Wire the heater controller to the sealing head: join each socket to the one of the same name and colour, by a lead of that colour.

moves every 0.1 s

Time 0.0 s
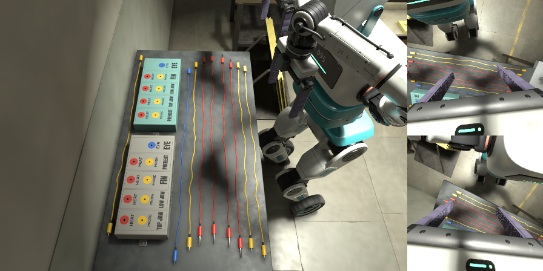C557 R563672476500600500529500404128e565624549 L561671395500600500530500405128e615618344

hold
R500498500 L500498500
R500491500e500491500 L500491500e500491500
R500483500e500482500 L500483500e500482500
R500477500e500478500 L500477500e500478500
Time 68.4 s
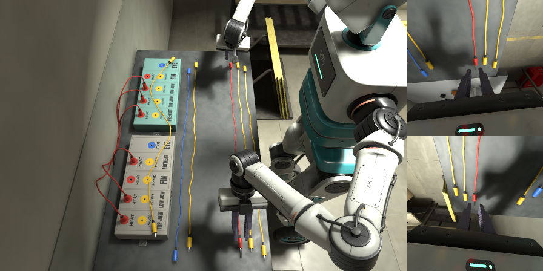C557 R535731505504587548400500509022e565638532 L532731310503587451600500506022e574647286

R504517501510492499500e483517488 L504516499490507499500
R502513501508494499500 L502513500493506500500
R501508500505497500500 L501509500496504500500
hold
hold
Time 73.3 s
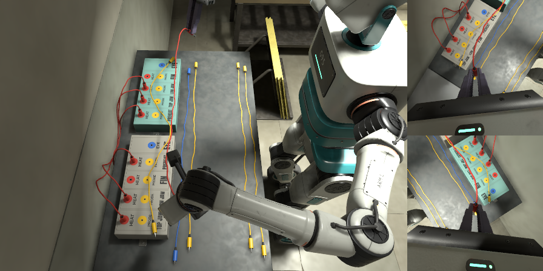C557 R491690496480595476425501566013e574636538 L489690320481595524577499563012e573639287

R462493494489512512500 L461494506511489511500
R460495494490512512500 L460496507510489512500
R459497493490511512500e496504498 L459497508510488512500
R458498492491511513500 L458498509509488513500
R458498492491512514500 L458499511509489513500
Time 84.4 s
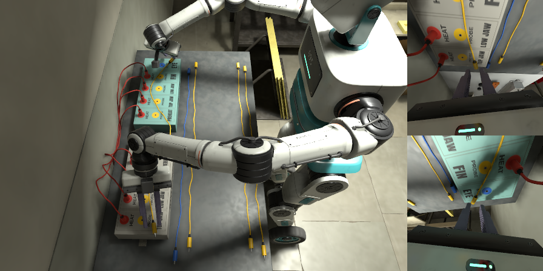C557 R469722500511582557406490533027e530647488 L466722317504582442598508518027e530644329

R500500499500506501500
R501500499500504500500
hold
R500500500500501500500
hold
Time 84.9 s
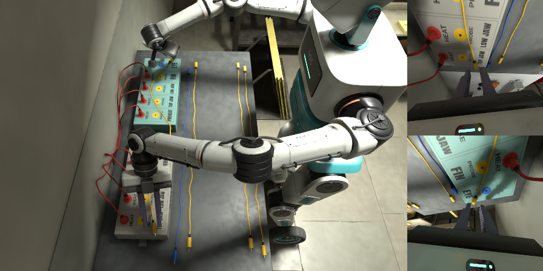C557 R469722500514582556408489538027e529649485 L466722317504582442598508518027e530644329

hold
R500505500 L500506499501497496500
R500510501501500500500 L501511499502495492500
R499513501 L501514501
R500512500 L501512501500499498500
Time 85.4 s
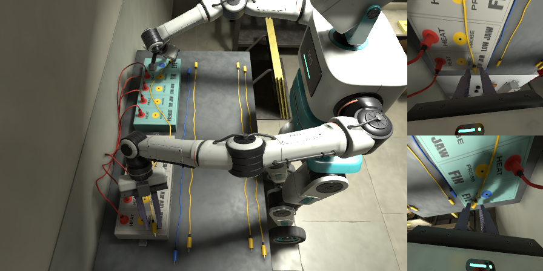C557 R469727500514581557408489538027e529652484 L467727317513582444597500523027e527650335

R500508500 L500508499
R500506500 L500506500
hold
hold
hold
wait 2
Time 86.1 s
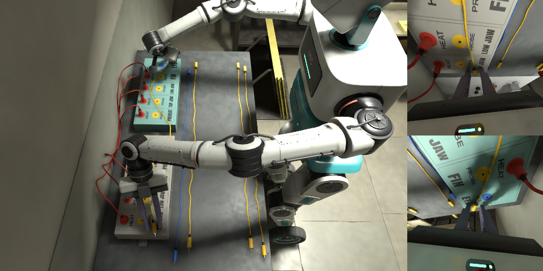C557 R469729500514581557408489538027e529653483 L467729317513582444597500523027e527652336

hold
hold
R500501500500500500473 L501500500500500500473
hold
hold
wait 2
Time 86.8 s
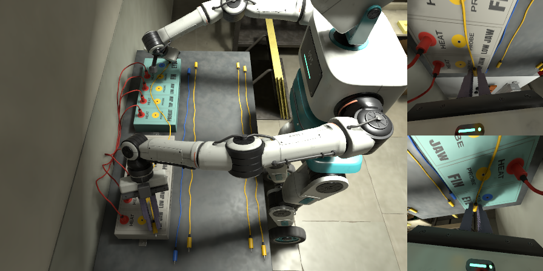C557 R469729500514581557408489538013e529653483 L467729317513582444597500523013e527652336

hold
R500494500498501501500 L499494501502499501500
R500484498495502502500 L500484503505497502500
R500473496492504504500 L501473504508495502500
R500466495490506505500 L501466504511493503500
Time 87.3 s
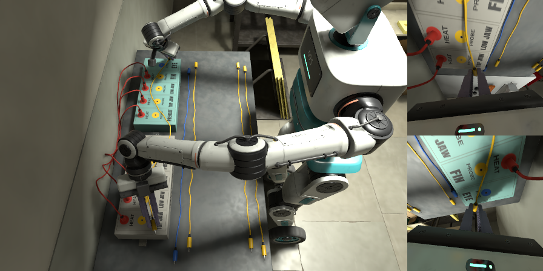C557 R469722499513585551410488542012e530647488 L467723318514586450596500527013e528647332

R500464495488507505500 L500465505513492504500
R501466495486508506500 L500466506514491505500
R500469495486508507500 L500468506514491506500
R500472494486508507500 L500471505514491506500
R500475494486507508500 L500476505515490507500
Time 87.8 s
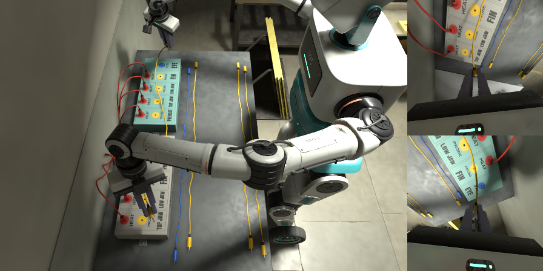C557 R469704496506596526419490557012e536635502 L467704321511597477590500543013e533637322

R500479494487507509500 L500479505514490508500
R500481494487508509500 L500481505514491508500
R499483495487508509500 L499483505514491508500
R497485495487507509500 L497485505513491509500
R495487494487507510500 L495486506513491509500
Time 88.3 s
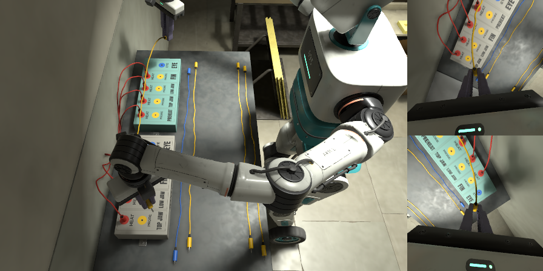C557 R468694493490600502429492570012e545631518 L466694324497600504581500559013e542634308

R493489494488507510500 L494488506513491510500
R492490494489507510500 L492490506512491511500
R491491494489507511500 L490491506511490511500
R489492494488507512500e515503518 L488492507511491511500
R487494494489506512500 L487494507511491512500
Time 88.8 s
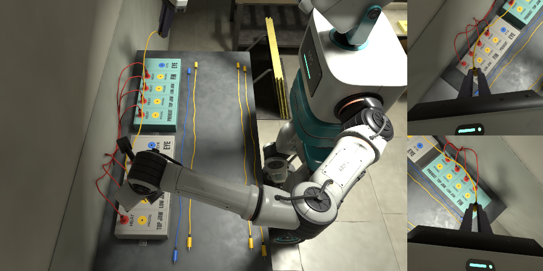C557 R464689490471595485440494580012e554633528 L462689327477595522570501571013e552636297

R486495493490506512500 L486496506511491512500
R484497492490507512500 L484497507510491512500
R483498491490507513500 L483498508510491513500
R481499488490506513500 L481498511509491514500e512506490
R480499483491506513500 L480499514509490514500
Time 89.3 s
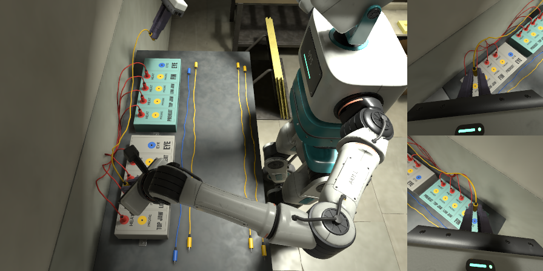C557 R454687485445579472453498588012e559638535 L453687332448579533555501584013e559641290

R478500475492507513500 L478501520508491513500
R477502465493506513500 L477503526507492513500
R478503457494504511500 L477503532506493511500
R480505452496503508500 L480504535504495508500
R483505450497502505500e475497473 L484504536502497506500
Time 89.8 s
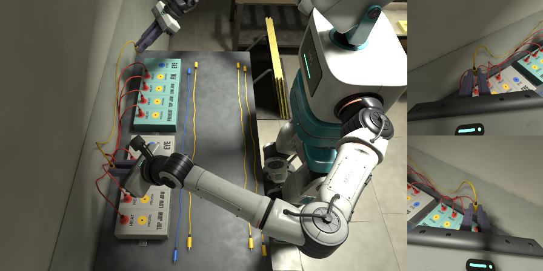C557 R442688465428562470461499592012e552640528 L441688347429562533542500591013e556643292

R488505449498502504500 L488505536502498504500
R495505449499502503500 L495506536502498502500
R504506449499501502500 L505507536501498502500e489498510
R518507455 L518507532e497498503
R532506464499501501500 L532506525e506503494
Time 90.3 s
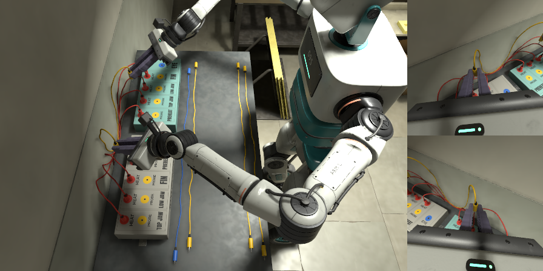C557 R442691437424558471463499593012e540641514 L441692367425557532539500592013e550642298

R541509472 L541509519e512508488
R544515478 L544514514e513510488
R535526485 L535526510e510515490
R518540492 L519540507501500500500e501520498
R504545496500499500500e497516498 L504546504e496522502
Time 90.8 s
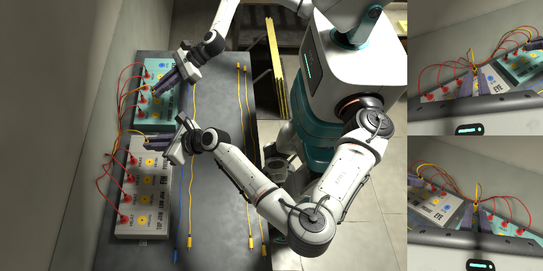C557 R460703426423557471464500593012e539648514 L460703374424557532539500592013e554650293

R496543498 L496542501
R495533499 L494533500
R495524501e500523499 L495524500
R496514501 L497514500
R498506500 L499506500
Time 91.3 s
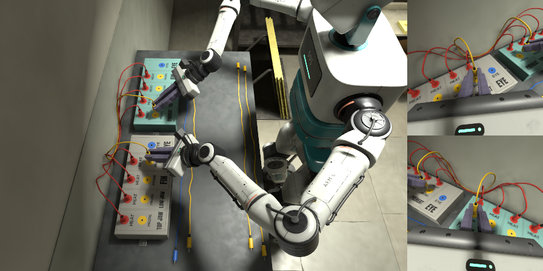C557 R458720426424557470464500593012e538658511 L458720375424557532539500592013e552659295

R500501499
hold
hold
L499500500
R498500500 L497500500 B498500500
R494500500 L494500500 B495500500
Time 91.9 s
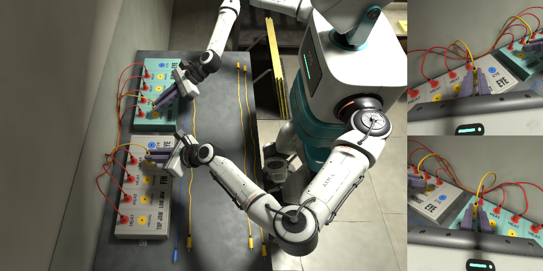C557 R458720425424557470464500593012e538658511 L458721375424557532539500592013e552659296

R492499500 L492499500 B492500500
R490499501 L490499500 B489500500
R488500501 L488500500e493495506 B487500500
R487500500 L488500500 B487500500
R487500500 L487499500 B487500500
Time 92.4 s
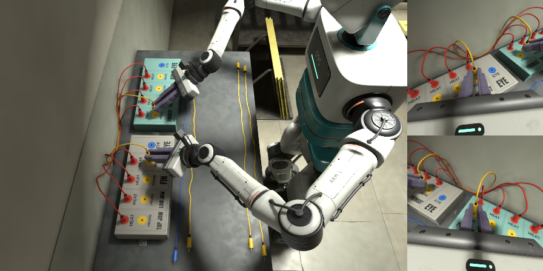C557 R458720426424557470464500593012e543658509 L458720374424557532539500592013e554657298

R487500500 L487500500 B487500500
R489499501 L489500500 B488500500
R491499500 L491500500 B490500500
R493500500 L493500500 B493500500
hold
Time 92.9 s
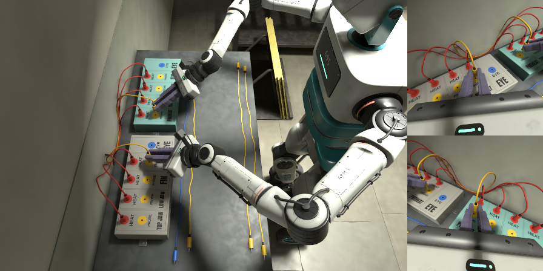C557 R458720426424557470464500593012e548658506 L458720374424557532539500592013e558657301

R499501500
hold
hold
hold
R501504500 L499504499
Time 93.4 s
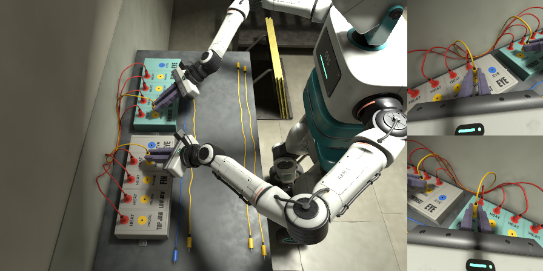C557 R458720426424557470464500593012e548658506 L458720374424557532539500592013e558657301

R501507501 L499508499
R500508501 L499509499
R500508501 L499509499
R500511500 L500510500
R500512499 L501512501
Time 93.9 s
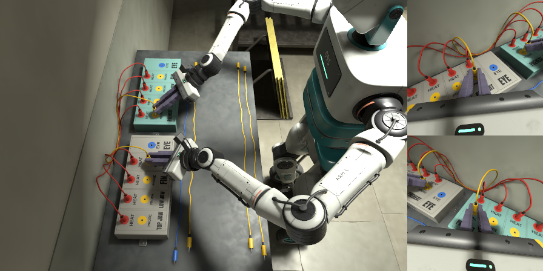C557 R458724426423557470464500593012e548661506 L457724374424557532539500592013e558660301

R501515501 L501516500
R501518501 L501518500
R501521501 L502522500
R502525501 L502526500
R502524501e499504496 L502524500499500496500
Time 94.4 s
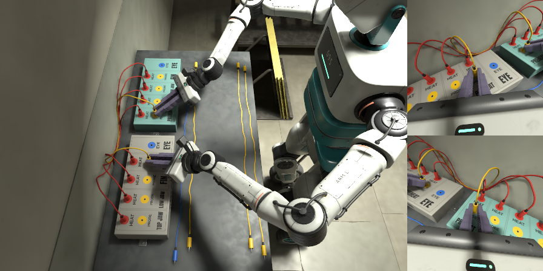C557 R458727426421554470464499593013e549666506 L457727374422553533539501592013e558665302

R503520501e498500496 L502521499
R502514501e498495498 L502515500
R502508501e498493499 L501508500
R502506501e497493497 L501507500
hold
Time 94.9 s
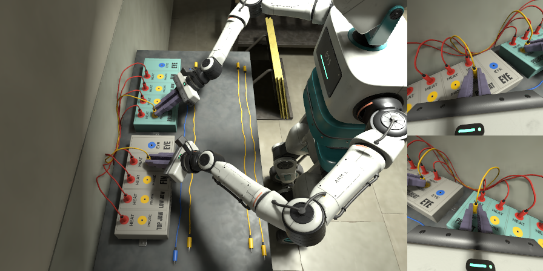C557 R458727426422555470464499593013e548664506 L457727374423555533539500592013e558664302

hold
R502502500 L501502500
R501499500 L501499500e497489501
R501498500 L501498500
hold
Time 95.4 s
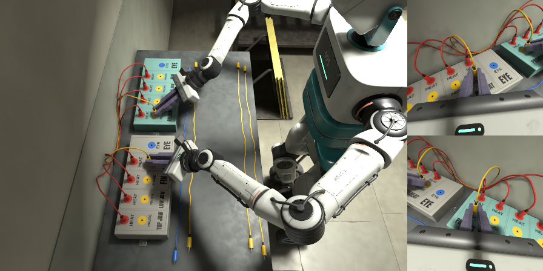C557 R458727426423557470464500593013e548663505 L457727374424557532539500592013e557661302

hold
R501498500500500500510 L501498500500500500510
R501498500500500500509 L501498500500500500509
hold
hold
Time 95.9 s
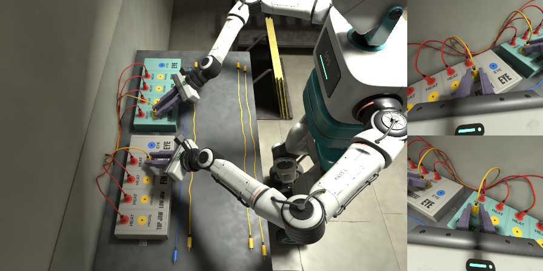C557 R458727425423557470464500593023e548662505 L458726374424557532539500592023e557661302

R501500501
R500501501
R503498502500499498500 L503498498499501498500
R509494505501497496500 L509493495498504495500
R514489509503494493500 L514489493497506493500
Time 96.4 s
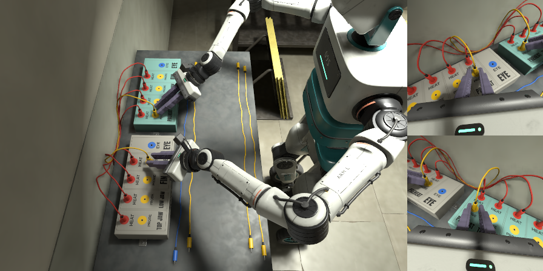C557 R461725427427561469461500592022e548660507 L460725372428561534542500591022e558657301

R517488512505492490500 L518488490495508491500
R518488515506491489500 L518488486494508489500
R517489518506491489500e507462507 L515488483494508489500e506468498
R515489519506491490500e508467506 L514489483494509490500e507485495
R514490523507491489500e509478509 L516491481493510489500
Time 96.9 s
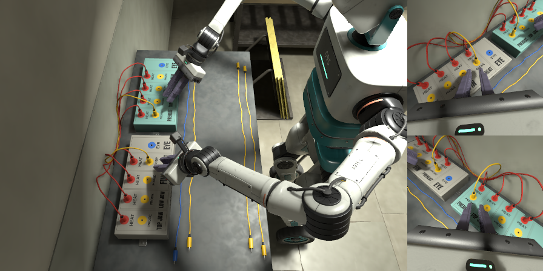C557 R470718437446577466446499584022e552640513 L469718364447577536556501583022e561639299

R515491528509490487500e510486511 L517490479492511488500
R516491531509488487500 L515490477491512487500
R515492533510488488500 L514492475490512487500
R513494535511488488500 L513494474489512488500
R512494535511488489500 L512494472489512489500
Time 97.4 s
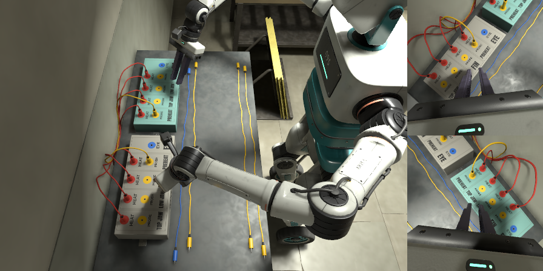C557 R478713455472592473429500571022e556637517 L477713350473592529573500568022e562637299

R513495536511488489500 L512496471488511490500
R512496537512489490500 L512497472488511490500
R512498536512489491500 L512497471487511491500
R512499536513489491500 L512498471487511491500
R512500537514489491500 L512500471486511492500
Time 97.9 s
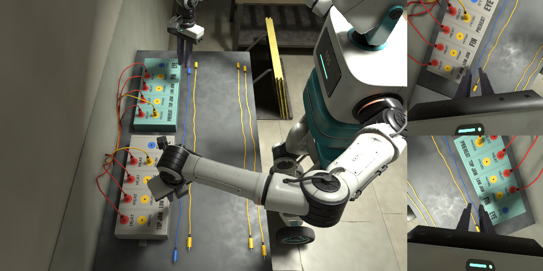C557 R485711475494599490416500554022e555635516 L483711334494599510586500551022e558635303

R512501538514488492500 L512502471486511492500
R512502537514488493500e499493495 L512503471486511493500
R511503536514489494500 L512504472486511494500
R510507533515489495500 L511507474485512494500
R510511530515489495500 L510511477485512494500e496504504
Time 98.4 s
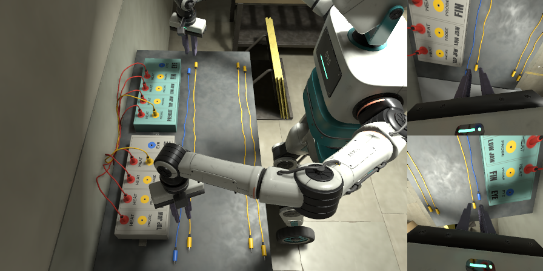C557 R492714494506598517406499533022e555633514 L489714319506598482595500530022e556633307

R509516526515489495500 L509516481485511495500e496507503
R507520521515489496500 L508520483485511496500e495511502
R506524516515489497500e493511493 L505524487485511497500e494513504
R504528513515489497500e492518493 L504528490485511498500e492514507
R503528509513489498500e492520492 L503528494486510499500e491517506
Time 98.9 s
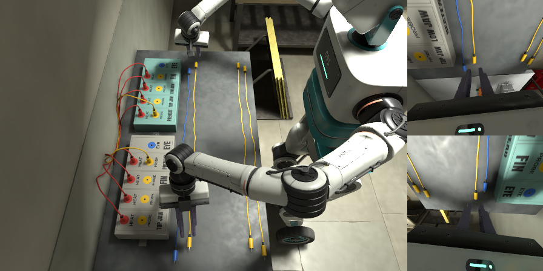C557 R495727505506589545401500512022e551638511 L493727311505589454600500509022e552639309

R502526505512491499500e493520493 L502526497488509499500e492518507
R501522503509493500500e493517492 L501522498491507499500e493513508
R500518501507495500500e495512492 L500518499494505500500e495510506
R500510501504497500500 L500510500497503500500e497510502
L501504500499501500500e499505500
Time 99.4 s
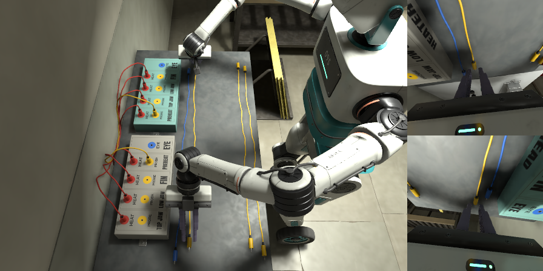C557 R495736506501582557400500502022e548645507 L493736310500582443600499499022e549647312

R500500500
hold
hold
R500504500 L499504500
R500510500 L499509499
